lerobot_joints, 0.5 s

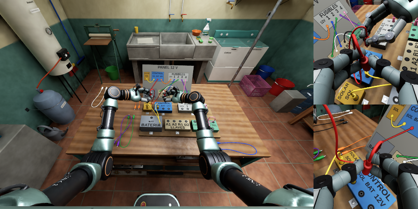R joints 29 -3 73 48 -60 24, 705 -55 201, 59 68 -44, 79 -60 13, 4, tips 0 -10 145, 12 9 146, -12 13 147. L joints 28 -2 83 52 -75 19, 660 41 246, 44 -78 -44, -90 -39 -21, 4, tips 0 11 145, 12 -8 146, -12 -12 147. Torso joints 836. Base. Head 0 48. Camera 134 0 746, 67 0 -74, 0 -100 0
{"right_j1.pos": 28.7, "right_j2.pos": -3.0, "right_j3.pos": 73.3, "right_j4.pos": 48.1, "right_j5.pos": -60.5, "right_j6.pos": 24.2, "right_grip.pos": 3, "right_thumb_x.pos": 0.0, "right_thumb_y.pos": -10.3, "right_thumb_z.pos": 144.6, "right_index_x.pos": 11.5, "right_index_y.pos": 8.6, "right_index_z.pos": 145.6, "right_middle_x.pos": -11.5, "right_middle_y.pos": 12.9, "right_middle_z.pos": 146.9, "left_j1.pos": 28.1, "left_j2.pos": -2.1, "left_j3.pos": 82.8, "left_j4.pos": 51.8, "left_j5.pos": -74.7, "left_j6.pos": 19.4, "left_grip.pos": 3, "left_thumb_x.pos": 0.0, "left_thumb_y.pos": 11.1, "left_thumb_z.pos": 144.6, "left_index_x.pos": 11.5, "left_index_y.pos": -8.0, "left_index_z.pos": 145.7, "left_middle_x.pos": -11.5, "left_middle_y.pos": -12.0, "left_middle_z.pos": 146.8, "t1.pos": 836.0, "forward.pos": 0.0, "left.pos": 0.0, "turn_left.pos": 0.0, "pan.pos": 0.0, "tilt.pos": 47.9}

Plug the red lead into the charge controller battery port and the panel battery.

{"right_j1.pos": 27.4, "right_j2.pos": -2.5, "right_j3.pos": 63.8, "right_j4.pos": 53.6, "right_j5.pos": -53.5, "right_j6.pos": 14.6, "right_grip.pos": 0, "right_thumb_x.pos": 0.0, "right_thumb_y.pos": 1.8, "right_thumb_z.pos": 139.6, "right_index_x.pos": 11.5, "right_index_y.pos": 0.6, "right_index_z.pos": 142.7, "right_middle_x.pos": -11.5, "right_middle_y.pos": 0.9, "right_middle_z.pos": 142.9, "left_j1.pos": 26.0, "left_j2.pos": -2.3, "left_j3.pos": 78.9, "left_j4.pos": 52.4, "left_j5.pos": -70.9, "left_j6.pos": 14.7, "left_grip.pos": 0, "left_thumb_x.pos": 0.0, "left_thumb_y.pos": -4.6, "left_thumb_z.pos": 136.7, "left_index_x.pos": 11.5, "left_index_y.pos": 3.6, "left_index_z.pos": 140.7, "left_middle_x.pos": -11.5, "left_middle_y.pos": 2.2, "left_middle_z.pos": 140.7, "t1.pos": 836.0, "forward.pos": 0.0, "left.pos": 0.0, "turn_left.pos": 0.0, "pan.pos": 0.0, "tilt.pos": 47.9}
